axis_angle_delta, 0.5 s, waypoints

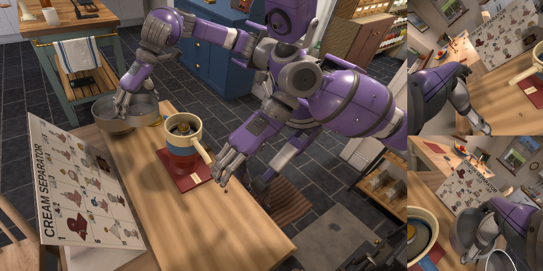R 639 -70 253, 1 0 -100, 95 30 1, 96, tips 15 -17 120, 21 112 120, 4 112 123, -13 108 121. L 523 266 265, 0 0 -100, -100 -7 0, 96, tips 15 26 115, 21 -119 116, 4 -120 117, -12 -120 113. Base. Camera 788 495 667, -41 -60 -69, -84 54 4

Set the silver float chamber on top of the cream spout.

right position: -8.2 8.2 3.7; rotation: -0.02 0.04 1.00 10.4; thumb: -0.2 1.0 0.2; index: -0.1 -1.0 0.3; middle: 0.1 -0.8 0.1; ring: 0.1 -0.5 0.1
left position: 0.0 -0.1 0.0; thumb: -0.1 0.0 0.1; index: 0.0 -0.1 -0.1; middle: 0.0 0.0 0.0; ring: 0.0 -0.1 0.0
base: 0.0 0.0 0.0
